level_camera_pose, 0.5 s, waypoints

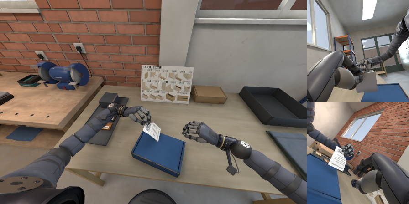R 164 471 267, -69 61 38, -54 -79 29, 12, tips 15 33 124, 21 60 125, 4 60 125, -13 60 121, -27 63 109. L -35 434 306, 73 44 -52, -58 81 -13, 0, tips 15 -40 124, 20 -50 126, 4 -52 125, -13 -53 121, -27 -49 110. Base. Head 11 43. Camera 616, 0 68 73, 100 0 0
R541618317431561538446421529012t500500500i500500500m500500500r500500500l500500500 L491609327573544448442581487000t500500500i500500500m500500500r500500500l500500500 B500500500 E500500

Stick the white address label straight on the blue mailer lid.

Rr500501500 L502611314555529422449586497000t502492497i500506498m500502499l500499500
